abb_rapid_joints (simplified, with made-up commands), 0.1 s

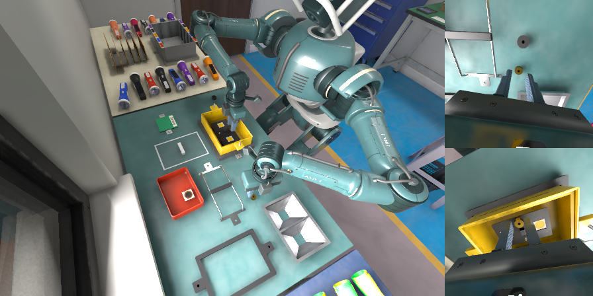R joints 100 15 -102 111 -85 79 -79, 348 5 51, 1 -1 -100, 11 99 -1, 26. L joints 83 66 -85 113 87 -90 126, 415 300 49, 0 0 -100, -98 19 0, 30. Torso joints 246. Base. Camera 677 506 690, -30 -52 -80, -90 44 5
T_ROB_R: MoveAbsJ [99.6,14.7,-101.6,110.9,-84.8,78.6,-79.1], v10, fine, tool0;
T_ROB_R: g_MoveTo 25.9;
T_ROB_L: MoveAbsJ [83.3,65.9,-84.6,112.7,87.0,-90.3,125.5], v10, fine, tool0;
T_ROB_L: g_MoveTo 29.7;
Set_torso [245.7];
Set_base [0.0,0.0,0.0];

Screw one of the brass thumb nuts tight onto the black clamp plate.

T_ROB_R: MoveAbsJ [98.4,15.0,-100.4,110.7,-85.2,79.8,-105.3], v50, fine, tool0;
Set_base [-0.1,-0.2,0.0];
